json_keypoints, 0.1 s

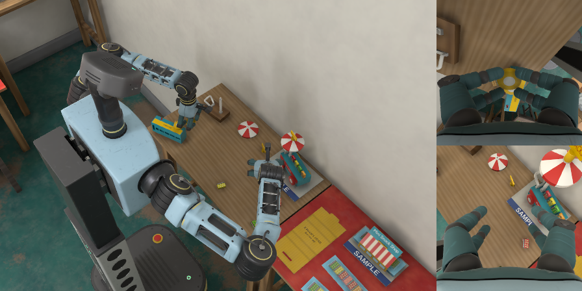R 461 -202 152, 41 50 -76, 77 -64 0, 70, tips 19 -43 131, 19 43 131, -19 43 131, -19 -43 131. L 399 146 103, 1 -1 -100, -87 -50 0, 14, tips 19 15 107, 19 -15 108, -19 -15 108, -19 15 108. Base. Camera -230 -840 1578, 35 46 -81, 78 -63 -2
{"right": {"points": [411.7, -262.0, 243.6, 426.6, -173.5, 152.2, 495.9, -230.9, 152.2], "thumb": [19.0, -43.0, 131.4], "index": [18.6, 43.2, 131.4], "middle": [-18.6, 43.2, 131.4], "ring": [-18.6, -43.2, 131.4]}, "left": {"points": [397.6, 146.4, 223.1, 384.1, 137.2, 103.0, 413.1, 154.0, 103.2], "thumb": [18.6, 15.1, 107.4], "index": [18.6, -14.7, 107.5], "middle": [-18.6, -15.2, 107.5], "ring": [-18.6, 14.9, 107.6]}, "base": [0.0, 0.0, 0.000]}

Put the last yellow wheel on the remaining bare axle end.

{"right": {"points": [411.9, -261.9, 243.7, 426.8, -173.5, 152.2, 496.1, -230.9, 152.2], "thumb": [19.1, -43.0, 131.4], "index": [18.6, 43.5, 131.4], "middle": [-18.6, 43.5, 131.4], "ring": [-18.6, -43.5, 131.4]}, "left": {"points": [363.8, 209.3, 213.7, 354.9, 204.3, 93.7, 372.2, 214.3, 93.7], "thumb": [18.6, 12.5, 105.8], "index": [18.6, -9.9, 105.1], "middle": [-18.6, -10.5, 104.5], "ring": [-18.6, 10.2, 105.1]}}
